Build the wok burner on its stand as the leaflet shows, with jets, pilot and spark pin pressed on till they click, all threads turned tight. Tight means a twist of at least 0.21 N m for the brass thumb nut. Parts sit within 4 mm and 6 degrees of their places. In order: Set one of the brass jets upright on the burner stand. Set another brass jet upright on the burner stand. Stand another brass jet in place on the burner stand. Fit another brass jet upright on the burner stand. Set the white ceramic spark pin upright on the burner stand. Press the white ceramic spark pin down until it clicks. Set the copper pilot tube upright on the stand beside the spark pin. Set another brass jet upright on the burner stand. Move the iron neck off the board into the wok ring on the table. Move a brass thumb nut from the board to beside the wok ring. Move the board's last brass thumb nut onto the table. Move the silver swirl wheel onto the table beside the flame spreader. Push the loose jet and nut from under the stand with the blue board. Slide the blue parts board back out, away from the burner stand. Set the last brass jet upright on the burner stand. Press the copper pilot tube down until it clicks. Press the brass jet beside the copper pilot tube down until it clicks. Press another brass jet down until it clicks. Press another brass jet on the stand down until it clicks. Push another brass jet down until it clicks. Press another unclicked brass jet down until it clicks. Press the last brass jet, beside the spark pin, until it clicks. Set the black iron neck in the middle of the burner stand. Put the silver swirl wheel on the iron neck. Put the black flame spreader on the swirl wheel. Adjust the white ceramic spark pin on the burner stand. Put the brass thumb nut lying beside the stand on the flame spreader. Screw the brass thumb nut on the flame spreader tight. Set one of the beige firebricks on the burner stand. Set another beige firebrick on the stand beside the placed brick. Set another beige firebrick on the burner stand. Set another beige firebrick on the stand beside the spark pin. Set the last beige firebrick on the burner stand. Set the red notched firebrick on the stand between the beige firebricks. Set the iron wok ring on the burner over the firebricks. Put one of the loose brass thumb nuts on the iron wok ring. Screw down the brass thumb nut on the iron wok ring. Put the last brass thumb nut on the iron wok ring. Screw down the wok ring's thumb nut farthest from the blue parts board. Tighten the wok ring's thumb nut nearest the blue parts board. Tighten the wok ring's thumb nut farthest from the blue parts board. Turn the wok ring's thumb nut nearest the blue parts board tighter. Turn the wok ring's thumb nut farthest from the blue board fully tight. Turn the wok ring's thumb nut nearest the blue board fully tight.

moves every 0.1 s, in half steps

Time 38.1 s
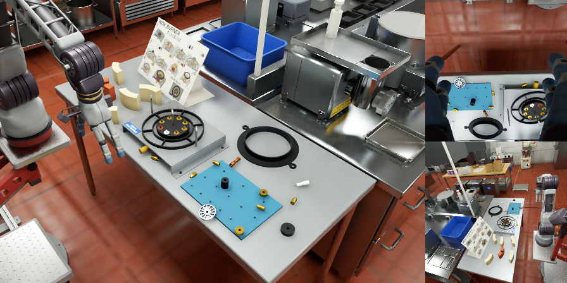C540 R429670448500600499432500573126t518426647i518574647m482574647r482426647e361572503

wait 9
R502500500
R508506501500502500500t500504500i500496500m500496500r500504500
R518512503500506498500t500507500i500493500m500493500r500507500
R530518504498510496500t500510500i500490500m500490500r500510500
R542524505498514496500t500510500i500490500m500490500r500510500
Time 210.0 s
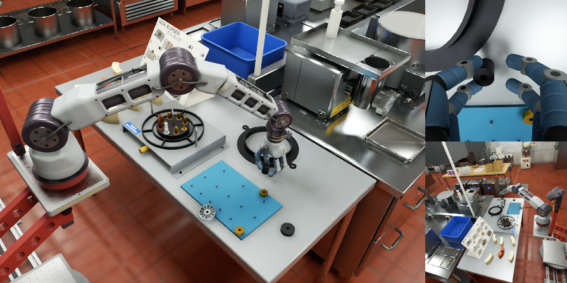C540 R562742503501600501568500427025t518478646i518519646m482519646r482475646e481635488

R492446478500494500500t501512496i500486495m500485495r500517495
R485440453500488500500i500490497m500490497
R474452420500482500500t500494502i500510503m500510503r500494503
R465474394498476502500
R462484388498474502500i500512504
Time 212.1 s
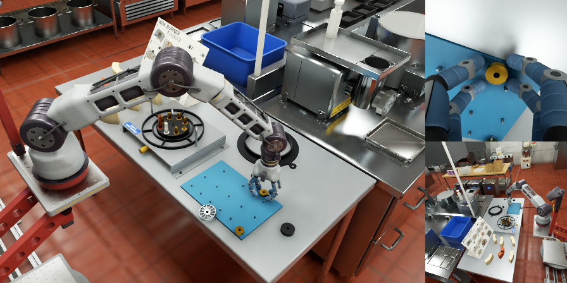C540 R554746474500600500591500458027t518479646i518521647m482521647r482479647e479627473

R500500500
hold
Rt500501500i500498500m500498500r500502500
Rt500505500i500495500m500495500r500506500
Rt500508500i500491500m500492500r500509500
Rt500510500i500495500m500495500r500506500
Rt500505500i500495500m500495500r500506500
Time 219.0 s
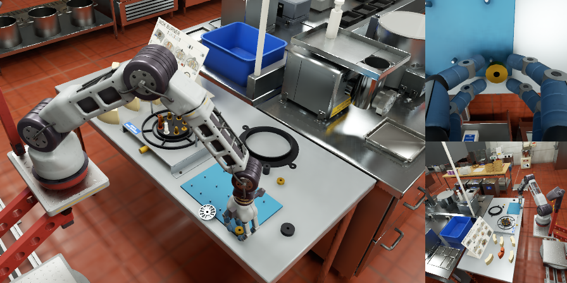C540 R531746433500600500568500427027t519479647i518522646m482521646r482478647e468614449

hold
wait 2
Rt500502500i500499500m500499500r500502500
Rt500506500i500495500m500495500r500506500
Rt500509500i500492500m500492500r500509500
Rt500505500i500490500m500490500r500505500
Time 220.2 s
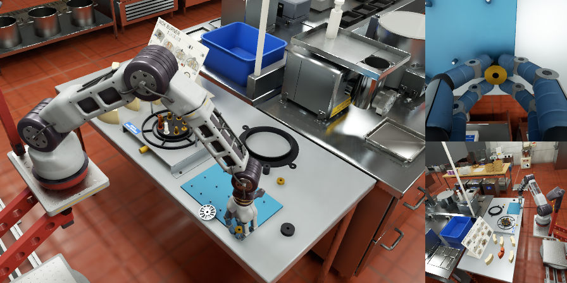C540 R531746433500600500568500427007t519488646i518510645m482510645r482490646e469614449

Rr500513494
Rt500510496i500490496m500490496
Rt500503499i500497499m500497499r500505498
Rt499501500i500499500m500499500r500503499
Rm500498500
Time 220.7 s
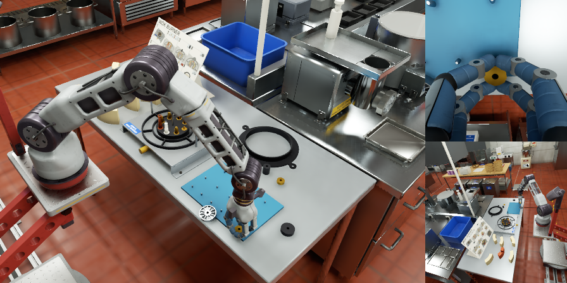C540 R531746433500600500568500427000t519493644i518506644m482507644r482493644e469614449

Ri500498500
R500498500
R500482498
R505470492
R532476466t500503499i500496498m500496498r500506498
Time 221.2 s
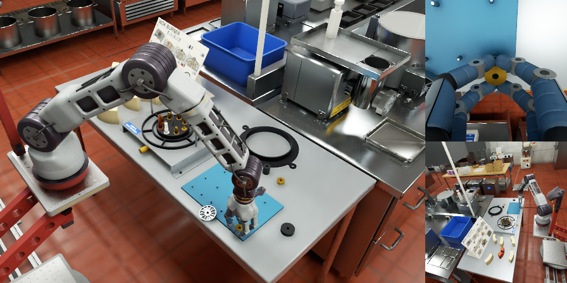C540 R531742433500600500568500427000t519492645i518507644m482507644r482492644e467613449

R558496440502500502500t500504499i500494498m500494498r500507498
R563516431t500505498i500493497m500493497r500508497
R552528442502500502500t499506498i500492497m500492497r500510496
R530532468t499507497i500490496m500490496r500512495
R509528489m500491496r500511495
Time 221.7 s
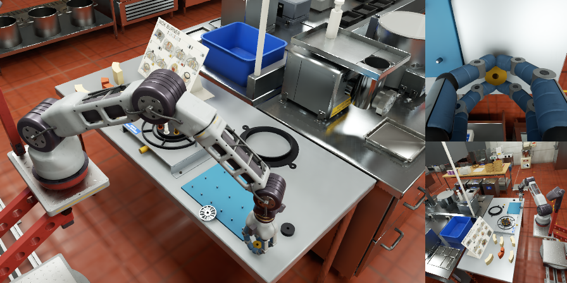C540 R544746419498600502568503427000t519493645i518507645m482506644r482493645e474627441

R500516500t499505498i500492497m500492497r500509497
Rt499503499i500495498m500495498r500506498
R500500500t499502500i500497499m500497499r500504499
Rt500501500i500499500m500498500r500503499
Rt500501500m500499500r500502499
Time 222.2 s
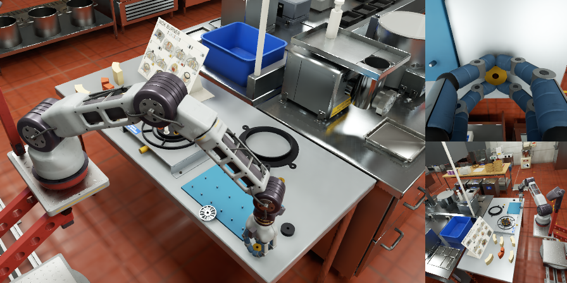C540 R544748419498600502568502427000t519493646i518507645m482507645r482493646e474628441

Rt500497500i500502500m500502500r500499500
Rt499492501i500508501m500508501r500492501
Rt499488501i500512501m500513501r500488501
Rt499489501i500512502m500513502r500488501
Rt500492500i500509501m500510501r500491500
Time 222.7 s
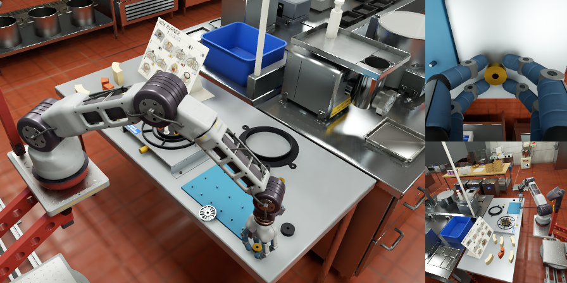C540 R544748419498600502568502427021t518481647i518517646m482517646r482481647e474628441

Rt500497500i500507501m500507501r500497500
Rt501500500m500506501
Rt500501500i500504501
hold
R500500500
R498486500m500502501
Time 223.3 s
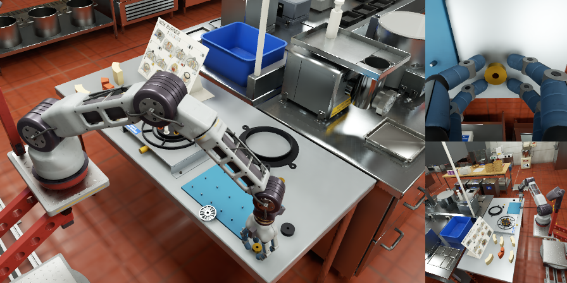C540 R544748419498600502568502427027t518479647i518522647m482523647r482480646e474628441

R490470505
R461460523504496496500i500498500m500498500
R429460545507494489500m500497499
R406464557509492487500
R396470563509492487500i500498500m500498500
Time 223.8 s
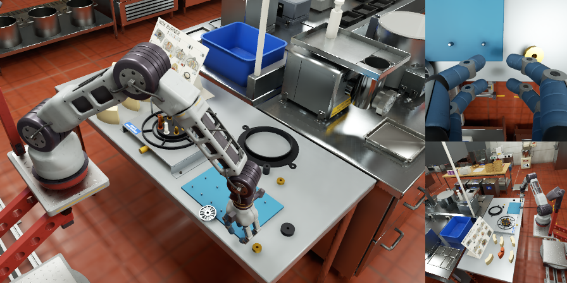C540 R528738429506600507571500430026t518479647i518521647m482521646r482480646e464611444

R392472566509492487500
R390474566509492487500m500499500
R396478563509492487500
R406482557509492489500
R437500541508494493500
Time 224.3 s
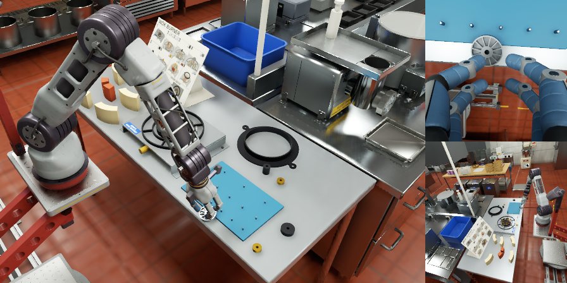C540 R502732445517597515576497435025t518479647i518520647m482520647r482480646e447591450

R471516522504496496500
R493518511
hold
hold
R500500500
R500502502t500499500i500502500m500502500r500498500
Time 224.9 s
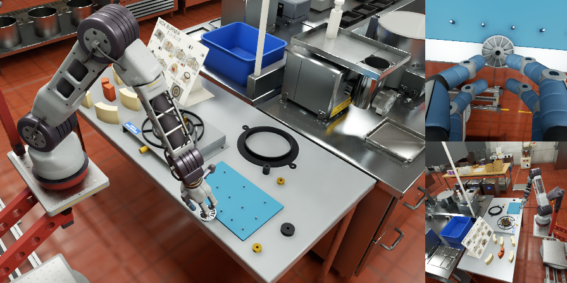C540 R500735447518597516577496436025t518479647i518520647m482520647r482480646e446591451

R506512506500500502500t500495500i500506500m500505500r500495500
R515526511498500504500t500492500i500509500m500509500r500491500
R521540515496500506500t500489500i500511500m500511500r500489500
R523546516496500504500t500489500i500511500m500512500r500488500
R517542513496500502500t500490500i500510500m500510500r500490500
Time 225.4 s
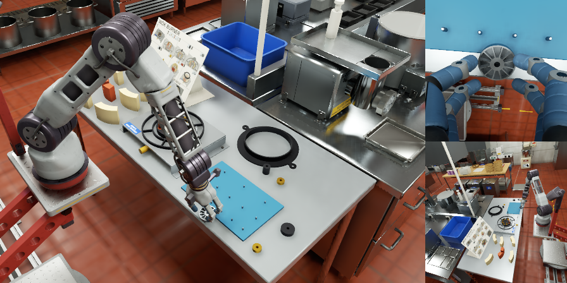C540 R503743450514598514577498436047t518468647i518531647m482531647r482469647e454597452

R509530507t500494500
R502516504
hold
hold
Rt500502500i500498500m500498500r500502500
Rt500505500i500495500m500495500r500505500
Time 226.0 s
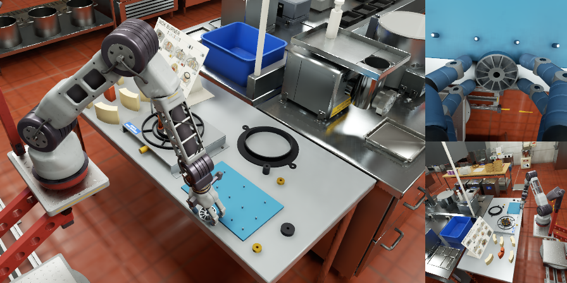C540 R505747451514598513577497436059t518462647i518537647m482537647r482463647e457600452

Rt500505500
Rt500505500i500494500m500495500r500505500
Rt500505500i500494500m500495500r500505500
Rt500505500m500495500r500505500
Rt500504499i500494498m500495499r500505499
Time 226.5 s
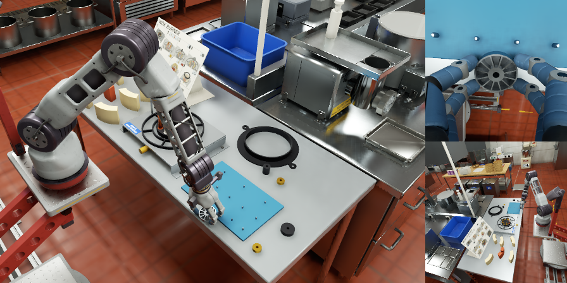C540 R505747451514598513577497436044t518470647i518530647m482530647r482470647e457600452

Rt500513496i500481494m500482495r500518495
Rt500522493i500468488m500469489r500530489
Rt500523492i500467487m500468487r500533487
Rt500521493i500470489m500471489r500530489
Rt500517494i500474491m500475491r500526491
Rt499515495i500478493m500479493r500523493
R500498500t499513497i500481495m500482495r500519495
R498486498t499512497i500482495m500483495
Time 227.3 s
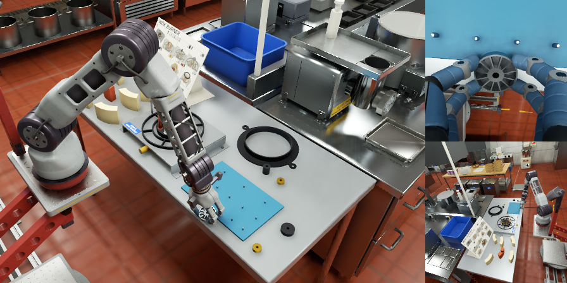C540 R505747451514598513577497436039t519472646i518527646m482527646r482472646e457600452

R502472494r500518495
R527466478500502502500t500512497i500483495m500484496
R558472464498504506500t500511497r500517495
R585486452495506508500i500484496m500485496
R599500449493506509500r500516496
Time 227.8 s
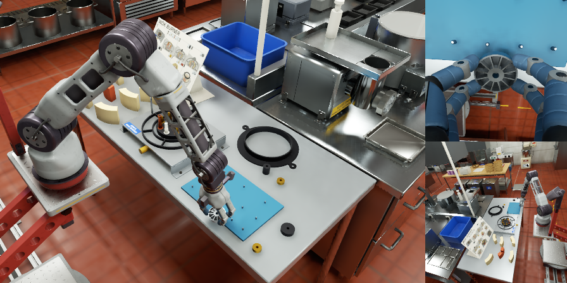C540 R515740444511599511575499434039t519472646i518527646m482528646r482472646e458601451

R605508447493508509500
R605510447492508507500
R605508447494506506500
R605508449494506506500
R601508449492506507500
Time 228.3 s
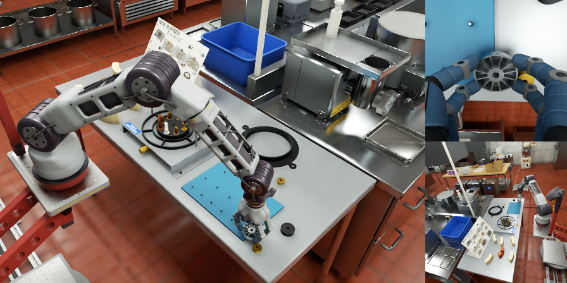C540 R543742430503600505571501429039t519472646i518527646m482528646r482471646e471620446

R593508453492506505500
R576512463494506502500
R554520472496504502500
R529524486t499510497i500485496m500486496r500515496
R510522495
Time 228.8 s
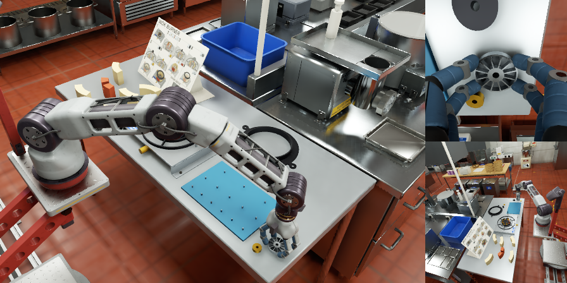C540 R560746421499600501568501426039t519472646i518527646m482528646r482472646e481641443

R502512500
Rt500511497i501484496m501485496r501517496
Rt500514496i501482495m501482495r501520494
Rt500515495i501480494m501481494r501522493
Rt500511497i500485496m500485496r500517495
Rt500504499i500495499m500495499r500506499
Rt500499500i500501500m500501500r500499500
hold
R498506500t500499500i500501500m500501500r500499500
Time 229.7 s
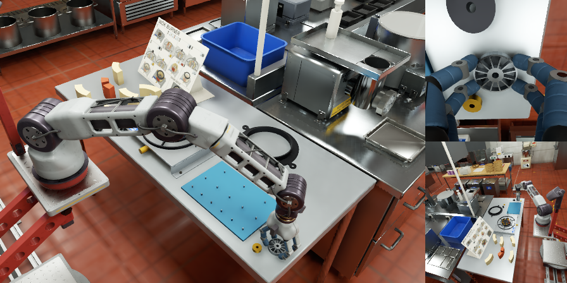C540 R561748421500600500568500426042t519470646i518528646m482528646r482469646e481641443

Rt500499500i500501500m500501500
Rt500497500i500503500m500503500r500497500
Rt499493500i500509501m500509501r500493501
Rt499493500i500511501m500510501r500492501
Rt500496500i500511501m500511501r500491501
Ri500509501m500509501
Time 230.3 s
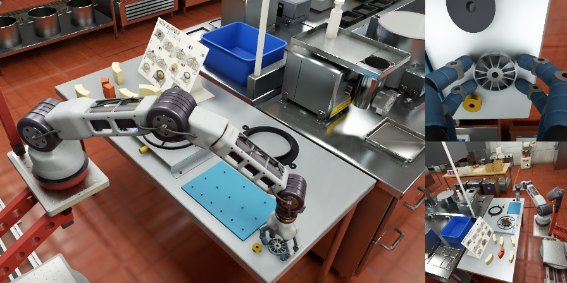C540 R561748421500600500568500427057t518463646i518535646m482535646r482464646e481641443

Ri500507501m500507501r500494500
hold
hold
R498504502r500501500
R498492504r500503500
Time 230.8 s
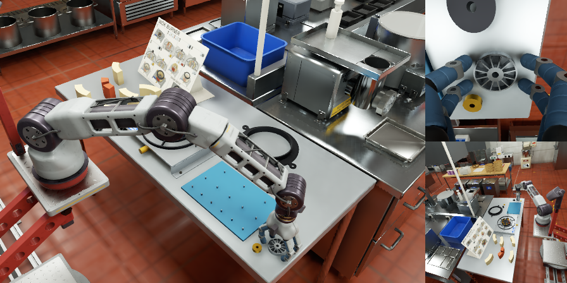C540 R560748421500600500568500427060t519463646i518539647m482539646r482459646e481641443

R499478512i500503500m500503501r500504500
R495468544i500498500m500498500
R490470581i500496499m500496499r500502500
R487478607i500495499m500495499
R486484617500498500500i500497500m500497500r500501500
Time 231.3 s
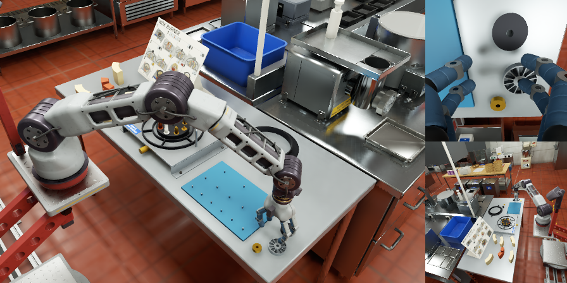C540 R559742436500600500568500427060t519463646i518538646m482538646r482462646e479631452

R484486621
R484486621
R484486621
R484486621
R484486619500498502500
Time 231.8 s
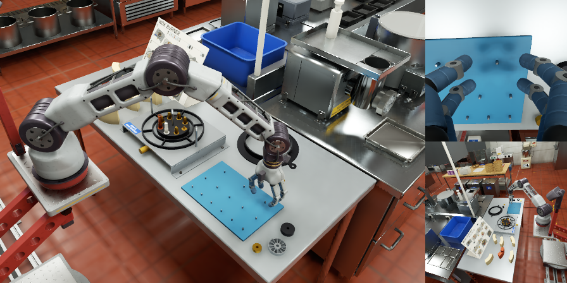C540 R554738468500600500569500427059t519463646i518537647m482537647r482463646e476622470

R484488619
R484492613
R487498601
R493512565
R496524528
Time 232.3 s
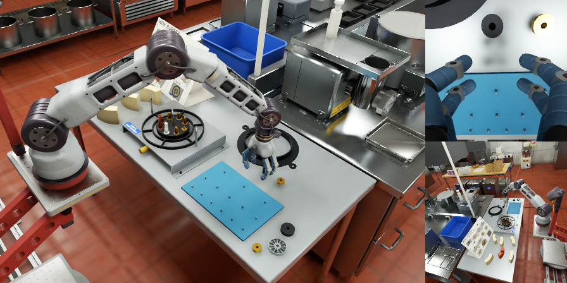C540 R550737495500600500569500428059t519463646i518537647m482537647r482463646e475620484

R500520506
R500508502
hold
hold
R500510498t500496500i500504500m500504500r500496500
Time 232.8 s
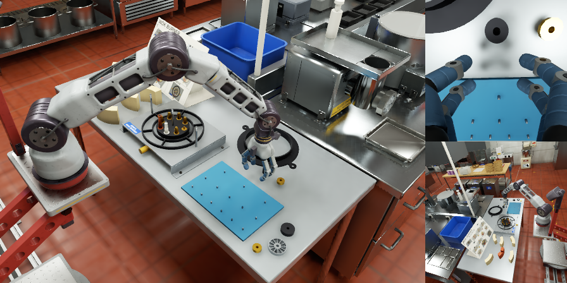C540 R550740496500600500569501428059t519463646i518537647m482537647r482463646e475622485

R500516498t500493500i500507500m500507500r500493500
R500514500t500490500i500510500m500510500r500490500
Rt500489500i500511500m500512500r500489500
R502500500t500489500i500512500m500512500r500488500
Rt500489500i500512500m500512500r500488500
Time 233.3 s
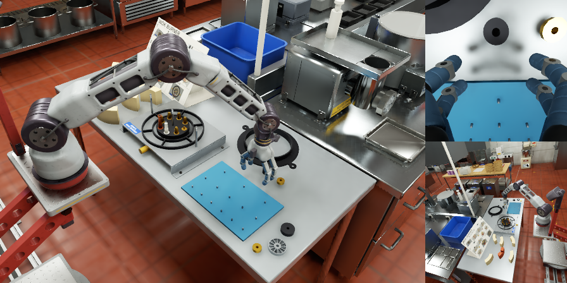C540 R550742496500600500569501428088t519447646i518552647m482552647r482448647e476623485

Rt500489500i500512500m500512500r500488500
Rt500489500i500512500m500512500r500488500
Rt500489500i500512499m500511499r500488499
Rt500489500i500511499m500511499r500489499
Rt500491500i500509500m500509500r500491500
